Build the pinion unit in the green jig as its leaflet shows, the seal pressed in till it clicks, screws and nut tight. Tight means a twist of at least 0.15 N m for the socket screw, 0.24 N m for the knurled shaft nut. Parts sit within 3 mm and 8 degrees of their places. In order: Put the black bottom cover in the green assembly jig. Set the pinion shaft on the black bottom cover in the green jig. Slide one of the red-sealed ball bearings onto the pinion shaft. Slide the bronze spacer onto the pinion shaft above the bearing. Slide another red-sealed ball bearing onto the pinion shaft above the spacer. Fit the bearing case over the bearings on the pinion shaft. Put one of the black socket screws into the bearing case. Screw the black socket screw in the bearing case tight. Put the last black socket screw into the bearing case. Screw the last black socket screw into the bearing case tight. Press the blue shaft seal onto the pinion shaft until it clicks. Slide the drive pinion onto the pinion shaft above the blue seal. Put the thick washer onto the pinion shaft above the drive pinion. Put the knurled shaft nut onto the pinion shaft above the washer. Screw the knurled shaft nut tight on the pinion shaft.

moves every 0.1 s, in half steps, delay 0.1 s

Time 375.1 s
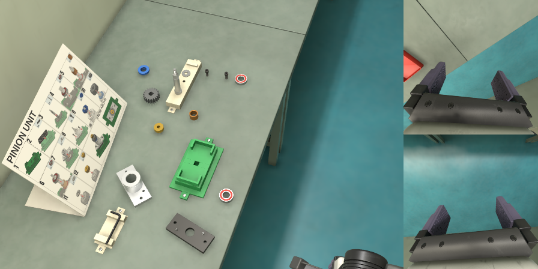C556 R546757318492599511519491598094e622695280 L434756288503600508591494541094e389730218

hold
R500496500 L500496500
R500486500e500486500 L500484500e500486500
R500470500e500468500 L500470500e500470500
R500456500e500456500 L500456500e500456500
R500448500e501454498 L500448500e502452501
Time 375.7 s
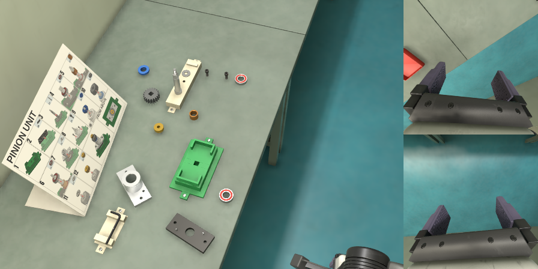C556 R546751318492599511519491598094e622689280 L434751288503600508591494541094e389725218

R500446500e499454497 L500444500e502450501
R500450500e499456497 L500452500e502452501
R500460500e500458500 L500460500e500458500
R500458500e500458500 L500460500e500458500
R500458500e499458502 L500458500e500458500
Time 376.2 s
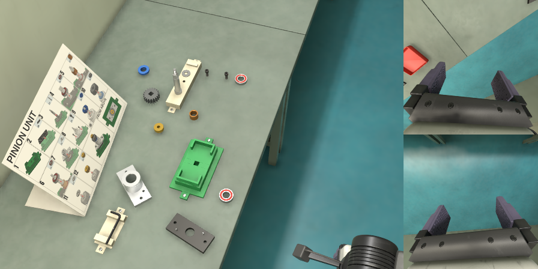C556 R546738318492599511519491598094e622678280 L434738288503600508591494541094e389713218

R500458500e500458500 L500458500e500458500
R500460500e499458502 L500460500e500460500
R500458500e500458500 L500460500e500458500
R500460500e499458502 L500460500e500460500
R500470500e500460504 L500468500e498464499
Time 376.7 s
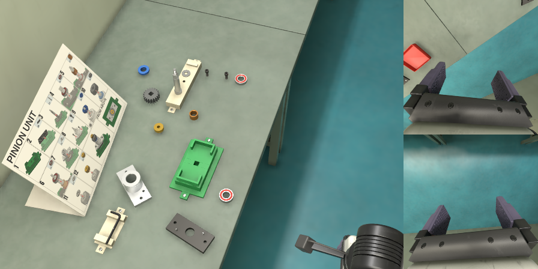C556 R546727318492599511519491598094e622667280 L434727288503600508591494541094e389702218

R500484500e500474504 L500484500e498478499
R500496500
hold
hold
hold
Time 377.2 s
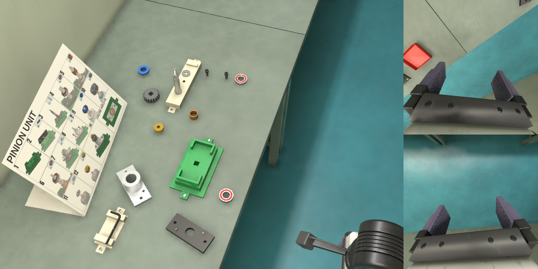C556 R546726318492599511519491598094e622663280 L434725288503600508591494541094e389699218

hold
B502496503
B507487509
B514474518
B520462526
B525452532
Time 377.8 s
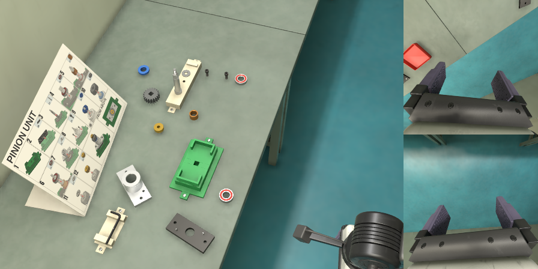C556 R544726326492599511516491598094e622663295 L434725292503600508590494544094e392699222

B527445536
B527441539
B525441539
B522444536
B518450532
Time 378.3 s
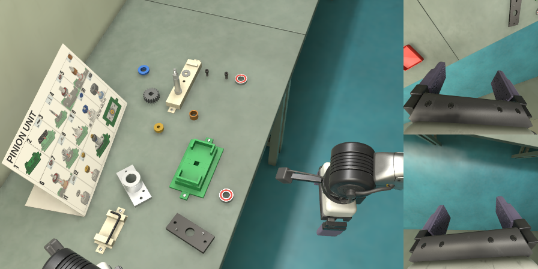C556 R539725359491599510503491600094e621663338 L434725311502600509583494555094e402699235

B513460526
B509472519
B504485510
hold
hold
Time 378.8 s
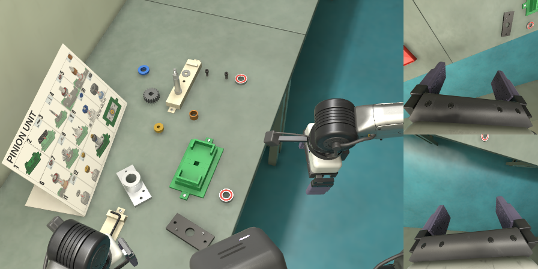C556 R536725375490599509495491599094e619663356 L435725320501600509579494561094e407699241

hold
hold
hold
hold
hold
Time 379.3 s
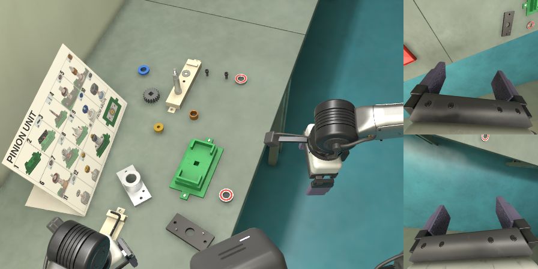C556 R536726374490599509496491599094e619663355 L435725319501600509579494561094e407699240

hold
R498502499499500502500
R490506496495498508500
R480510494488494516500e505518510
R469514492483492523500e505524515
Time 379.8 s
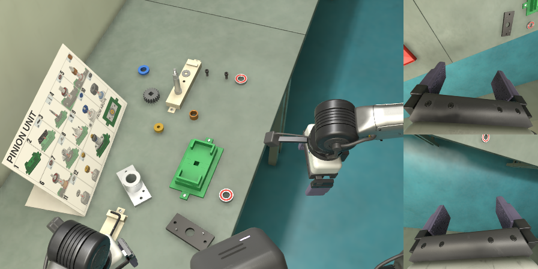C556 R535726374486599506495493600094e620666357 L435725319501600509579494561094e407699240

R459516490479492529500e508534521
R447516490475490539500e511548528
R437512491472492548500e509558531
R428508495472494556500e508566536
R422502500472496560500e503574540
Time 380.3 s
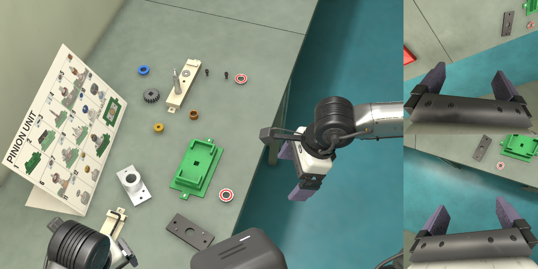C556 R522730371455588484486511598094e622678364 L435725319501600509579494561094e407699240

R417498507472500563500e497580543
R414498517473508566500e489586543
R411498529476516565500e481590545
R412502542478524562500e475590543
R415512553480532554500
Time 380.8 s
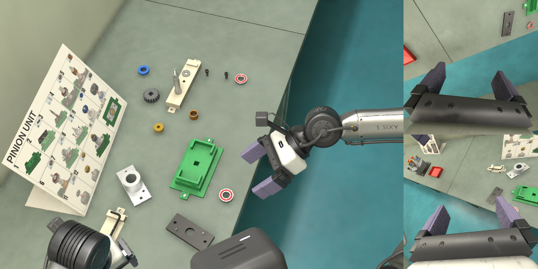C556 R500730375415545472481525595094e618700376 L435725319501600509579494561094e407699240

R418528559482540543500
R419546560486544534500
R423568558487546520500
R426586550489546507500e429584533
R432600537491544492500
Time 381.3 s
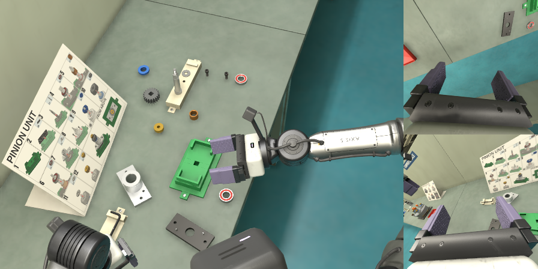C556 R479741390401514501506536593094e603723386 L435725319501600509579494561094e407699240

R438618523494540480500
R446622506498534470500
R455624493500528462500
R464620482502522456500
R475612472503514454500
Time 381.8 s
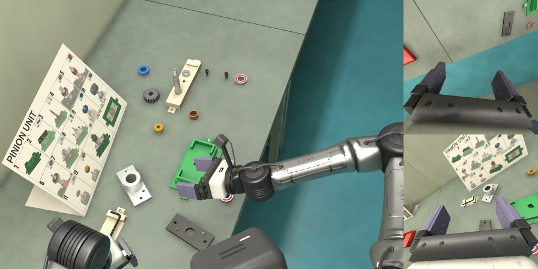C556 R465771393412536530542532585094e582738390 L435725319501600509579494561094e407699240

R483600468504510456500
R489586465506506457500
R495572466506502461500
R499556471507498467500
R503544476505498473500e461504502
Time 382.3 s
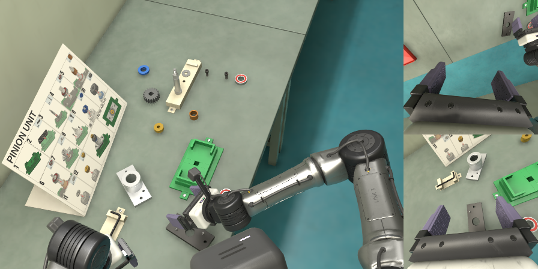C556 R461794385432563538555509583094e567744391 L435725319501600509579494561094e407699240

R502530482503498481500
R501518491500500488500
R502508497502500494500
R501502498501500498500
hold
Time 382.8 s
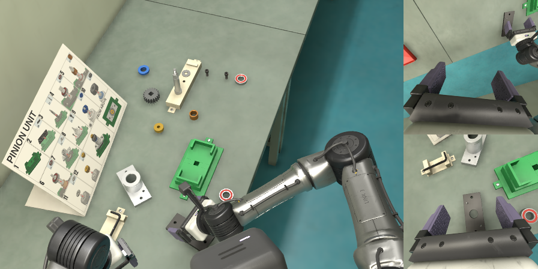C556 R462800381441571539554500584094e563745391 L435725319501600509579494561094e407699240

hold
hold
R500500500500500500484
hold
hold
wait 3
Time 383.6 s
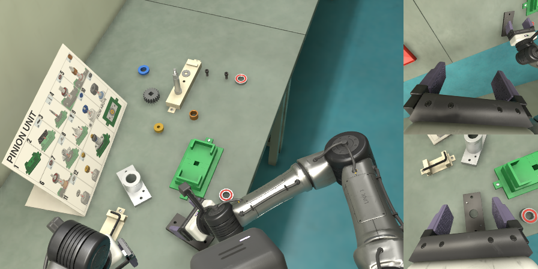C556 R462800381441571539555500584078e563745391 L435725319501600509579494561094e407699240

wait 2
R498514499
R498532499
R497552498500502500500
R498562499
R499562497498502499500
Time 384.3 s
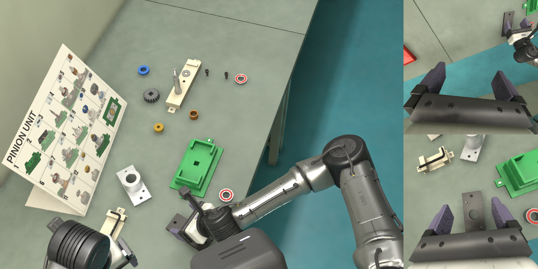C556 R461808381441571539555500583078e561750389 L435725319501600509579494561094e407699240

R501552498
R500536500500502500500
R500522500
hold
hold
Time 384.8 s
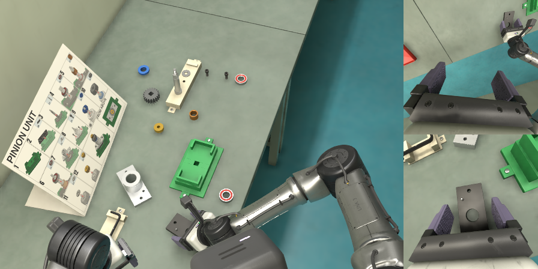C556 R461818381442571540556500583078e559754387 L435725319501600509579494561094e407699240

R502502501500500500460
R502502501500500500460
R500500500500500500460
R500500500500500500460
R500500500500500500460
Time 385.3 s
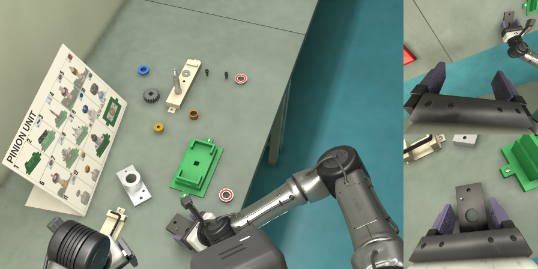C556 R461818381442571540556500583059e560754387 L435725319501600509579494561094e407699240

R500500500500500500460
R500500500500500500490
R500500500500500500490
R500500500500500500490
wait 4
R500490500500506500500
R501478503500512500500
R501458513500524500500
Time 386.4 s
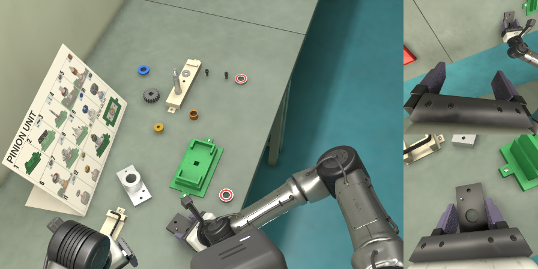C556 R461817381444571542560500580056e559754387 L435725319501600509579494561094e407700240

R502444527500536500500
R504440550502548501500
R508444569502554501500 L500500500
R511456592502558501500
R510468604500558500500
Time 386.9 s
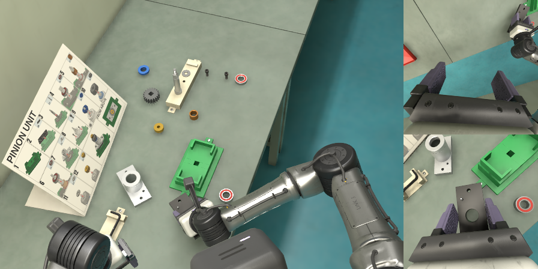C556 R463804395465571561587500549056e556751388 L435725319501600509579494561094e407699240

R512472609500560500500
R512474609502560501500
R513474607502558501500
R513476603502558501500
R511486587500554500500e448492493
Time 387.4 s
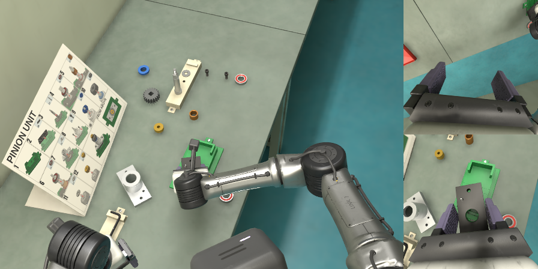C556 R467799422501571570600500499056e546750388 L435725319501600509579494561094e407699240

R508500569500550500500e445496489
R506512544502540501500
R504520524502530501500
R502518508500518500500
R501514503500512500500
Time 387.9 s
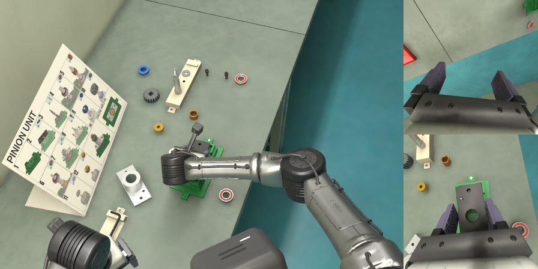C556 R468803433523571566594500467056e535751384 L435725319501600509579494561094e407699240

hold
hold
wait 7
R497496501
hold
hold
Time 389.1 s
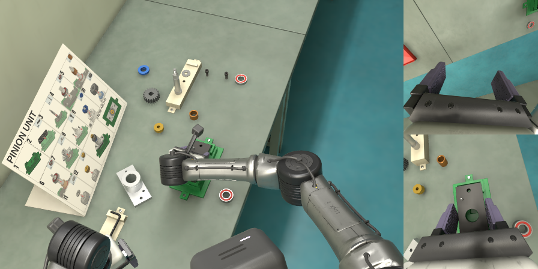C556 R468804433525571566594500465056e534752384 L435725319501600509579494561094e407700240

R499496502
hold
R499496502501500498500
R500496504497500493500
R502498508494500491500
R502498511490500489500
R502500508490500489500
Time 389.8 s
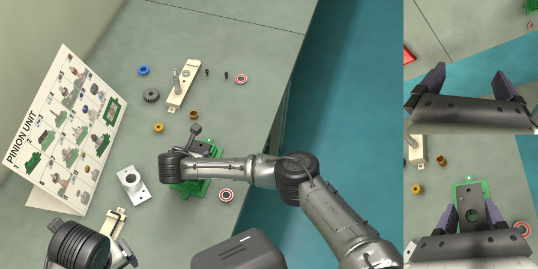C556 R469804434528572564593495465056e532751383 L435725319501600509579494561094e407699240

R501502506
R501504503499500497500
R501502503
R500500504
R500498504503498499500
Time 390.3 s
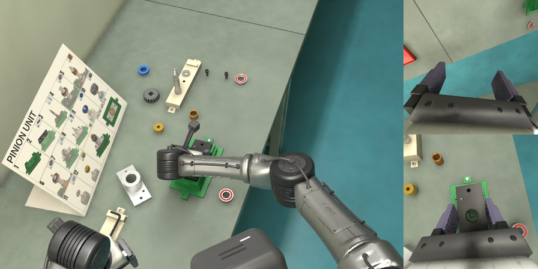C556 R469806435531573561593489465056e530751382 L435725319501600509579494561094e407699240

R499498502507498497500
R497500501506500499500
R494500501503502502500
R497500501504500512500
R498502499507500519500
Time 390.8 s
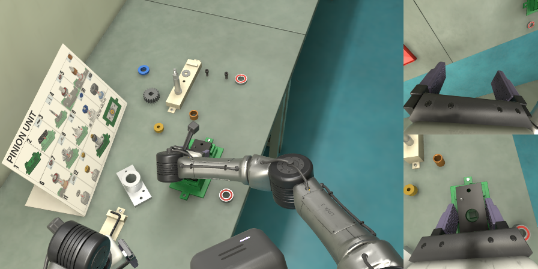C556 R469806435531571564593491465056e530752382 L435725319501600509579494561094e407699240

R500504500506500516500
R498506499
R497508501
R497510501
R499508502
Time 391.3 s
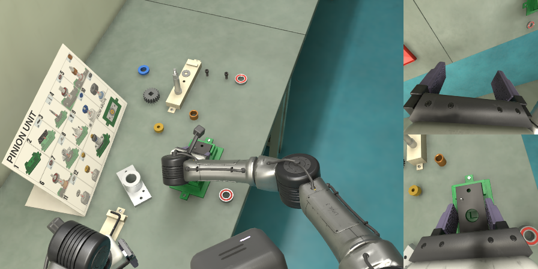C556 R469809435525571566594500465056e533754382 L435725319501600509579494561094e407700240

R498506499
R500502500
hold
R499500502
hold
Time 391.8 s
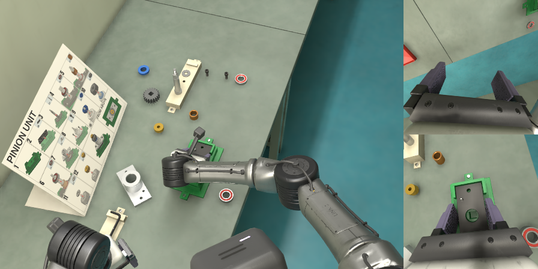C556 R469810435525571566594500465056e533754382 L435725319501600509579494561094e407699240

hold
R500496500
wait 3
R499500502500500500510
L502500501
hold
hold
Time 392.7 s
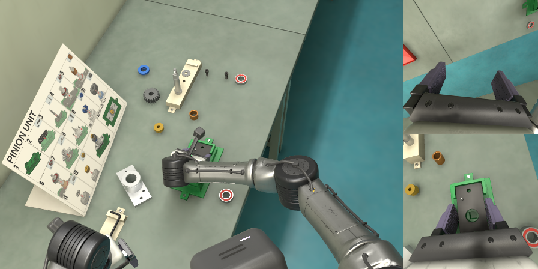C556 R469810435525571566594500465060e533754382 L435725319501600509579494561094e407699240

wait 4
R501500498
hold
hold
hold
R500490500
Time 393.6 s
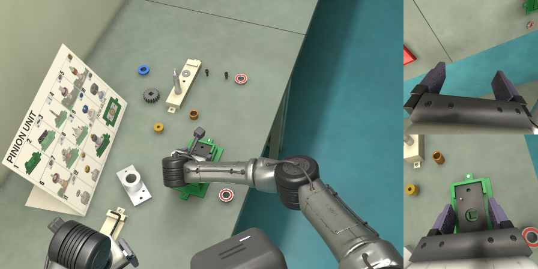C556 R469810435525571566594500465066e533754382 L435725319501600509579494561094e407700240

R500476500500500500478
R499450502
R499426502
R500404500
R500392500
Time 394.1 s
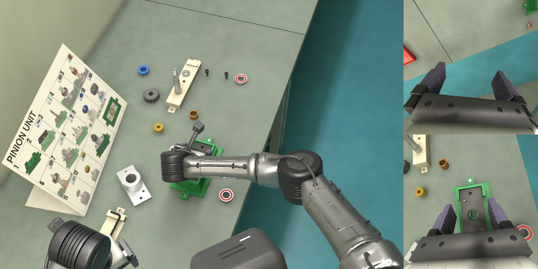C556 R469798435524571566594500465062e536749386 L435725319501600509579494561094e407700240

R502398501
R500412500
R500440500
R500464500
R500484500
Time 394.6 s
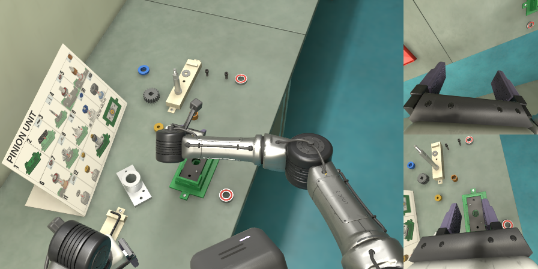C556 R469777435524571566594500465044e538741389 L435725319501600509579494561094e407700240

hold
hold
hold
B501498501
B503490506
L499498502 B506478512
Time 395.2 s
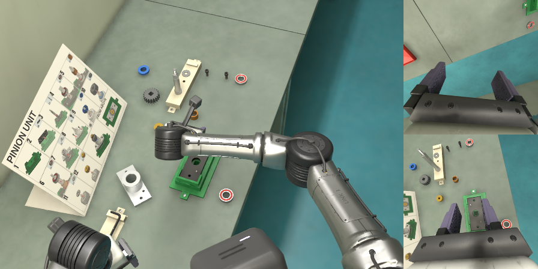C556 R469776435524571566594500465044e538741391 L435725319501600509579494561094e408700241

R501498506 B509466518
B511455523
B513446528
B513440532
L499500502 B513435534
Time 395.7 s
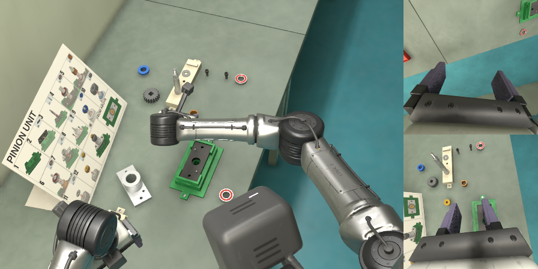C556 R462776450519571568596500473044e534741413 L437725331500600509574494567094e417699253

B512433535
B510432535
B507435534
B505440531
B504447528
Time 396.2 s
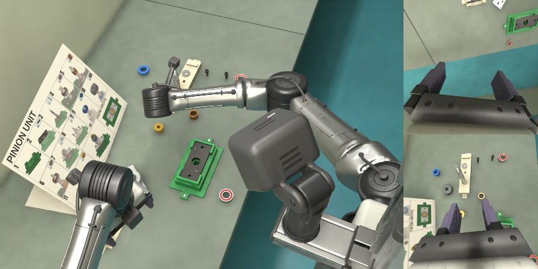C556 R453775472511571570599500485044e529741443 L443725351499600509565494576094e433700269

B503456523
B501466518
B500478511
B500490505
hold
